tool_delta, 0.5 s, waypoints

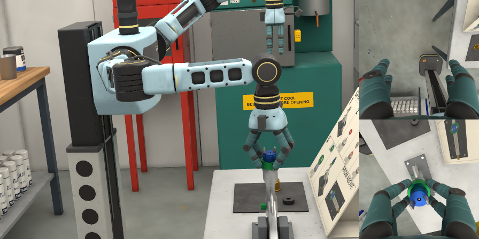R 176 498 1326, 1 100 -1, 90 -1 -44, 27, tips 18 -22 131, 19 21 130, -19 20 130, -19 -21 130. L 299 349 2010, 0 100 0, -17 0 -98, 112, tips 19 66 131, 19 -66 131, -19 -66 131, -19 66 131. Base. Camera 693, -2 28 96, 100 7 0

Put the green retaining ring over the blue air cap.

R500500501500499561485t500509498i501485494m501486495r501514495 L500500500500500500500 B500500500
